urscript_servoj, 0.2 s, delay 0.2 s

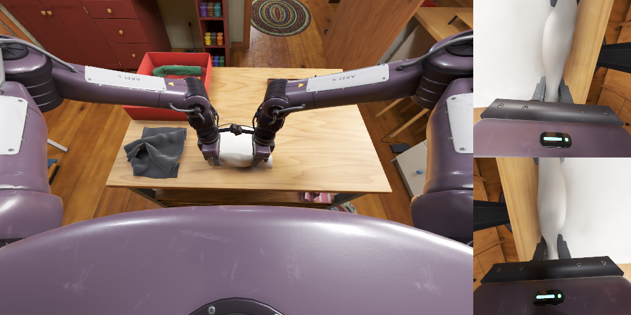R joints 96 26 -120 102 -57 12 76, 386 -67 23, -17 14 -98, 99 0 -17, 19. L joints 95 27 -119 101 -58 12 74, 393 70 22, -17 -14 -97, -98 0 17, 23. Torso joints 711. Base. Head 0 63. Camera 98 0 605, 46 0 -89, 0 -100 0
servoj([1.6740, 0.4543, -2.1002, 1.7859, -0.9864, 0.2045, 1.3259]) # right
rq_move(211) # right
servoj([1.6519, 0.4644, -2.0749, 1.7567, -1.0125, 0.2072, 1.2917]) # left
rq_move(202) # left
set_torso([0.711])
set_base([0.000, 0.000, 0.0000])
set_head([-0.0006, 1.0995])

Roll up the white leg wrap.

servoj([1.6415, 0.3542, -2.1043, 1.5372, -1.0851, 0.5256, 1.2105]) # right
rq_move(221) # right
servoj([1.6310, 0.3505, -2.0949, 1.5094, -1.1093, 0.5291, 1.1845]) # left
rq_move(209) # left
set_torso([0.709])
set_base([0.000, 0.000, -0.0002])
set_head([0.0004, 1.0993])
